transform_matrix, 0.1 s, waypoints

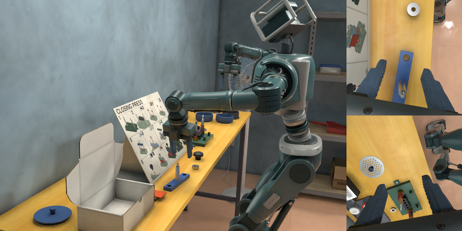R 325 -271 247, 2 14 -99, -99 15 0, 54. L 330 474 104, -4 -29 -96, -98 18 -1, 54. Base. Camera -70 1730 544, 32 -92 -22, -94 -34 3
right matrix: -0.153 -0.988 0.018 0.325 -0.979 0.154 0.137 -0.271 -0.138 0.003 -0.990 0.247; gripper: 0.054
left matrix: -0.177 -0.983 -0.041 0.330 -0.940 0.181 -0.289 0.474 0.291 -0.013 -0.957 0.104; gripper: 0.054
base: 0.000 0.000 0.000

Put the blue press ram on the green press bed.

right matrix: -0.160 -0.987 0.018 0.325 -0.976 0.161 0.147 -0.271 -0.148 0.006 -0.989 0.247
left matrix: -0.140 -0.990 -0.029 0.324 -0.958 0.143 -0.248 0.519 0.250 -0.007 -0.968 0.100
